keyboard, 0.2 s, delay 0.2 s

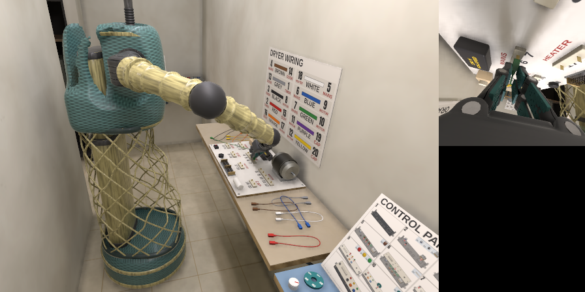R 206 672 1286, -19 70 69, -96 1 -27, 12. Base. Camera 1589, 2 45 90, 100 -3 0

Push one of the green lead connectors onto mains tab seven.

> d1 s3 x2
